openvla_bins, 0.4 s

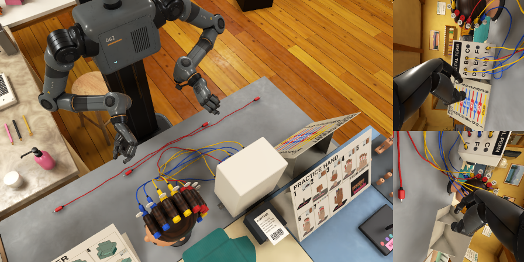R -296 106 1125, -41 91 6, 90 42 -10, 12, tips 17 27 123, 25 66 125, 6 44 75, -13 41 67. L 88 -98 1217, 76 48 43, -4 -63 77, 12, tips 17 -27 124, 25 -66 125, 6 -44 75, -13 -40 67. Camera 1196, -1 -54 -84

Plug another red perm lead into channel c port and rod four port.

41 155 130 120 172 154 32 128 128 128 128 128 128 128 128 128 128 128 128 100 129 166 136 93 83 30 128 128 128 128 128 128 128 128 128 128 128 128
